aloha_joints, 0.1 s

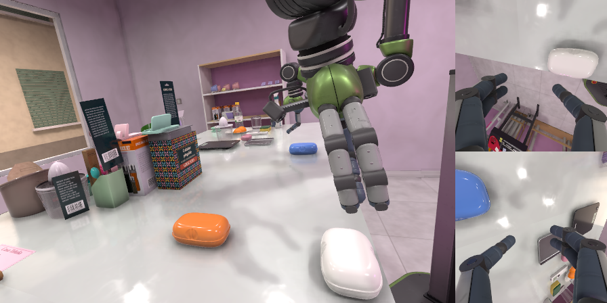R joints 54 -7 112 -6 -113 -9, 300 -545 106, 30 -42 -86, 61 -60 51, 56, tips 0 -35 145, 12 38 147, -12 38 147. L joints -12 54 27 8 -99 59, 711 128 148, 16 40 -90, -71 -59 -39, 73, tips 0 44 146, 12 -46 147, -12 -46 147. Torso joints 816. Camera 923 284 264, -37 -90 -23, -90 41 -12
[-0.215, 0.939, 0.479, 0.143, -1.734, 1.021, 0.58, 0.000, 0.044, 0.146, 0.012, -0.046, 0.147, -0.012, -0.046, 0.147, 0.948, -0.119, 1.953, -0.107, -1.980, -0.150, 0.44, 0.000, -0.035, 0.145, 0.012, 0.038, 0.147, -0.012, 0.038, 0.147, 0.816]

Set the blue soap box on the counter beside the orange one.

[-0.232, 0.774, 0.747, 0.145, -1.580, 1.410, 0.59, 0.000, 0.054, 0.145, 0.012, -0.052, 0.146, -0.012, -0.052, 0.146, 0.966, -0.193, 2.036, 0.144, -1.996, 0.269, 0.70, 0.000, -0.054, 0.146, 0.012, 0.053, 0.147, -0.012, 0.053, 0.147, 0.816]
